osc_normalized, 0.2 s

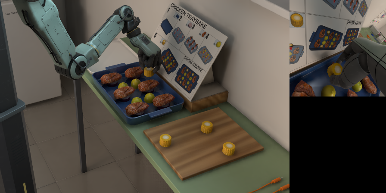R 615 -75 945, 0 0 -100, 16 -99 0, 22, tips 19 28 149, 20 84 150, 8 54 76, -13 52 67. Base. Camera -662 -1079 1900, 64 52 -56, 64 -77 2

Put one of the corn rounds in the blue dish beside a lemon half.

[0.081, 0.091, -0.019, -0.006, 0.003, -0.002, 0.87, 0.000, 0.000, 0.000, 0.000, 0.000, 0.000, 0.000, 0.000, 0.000, 0.000, 0.000, 0.000, 0.000, 0.000, 0.000]
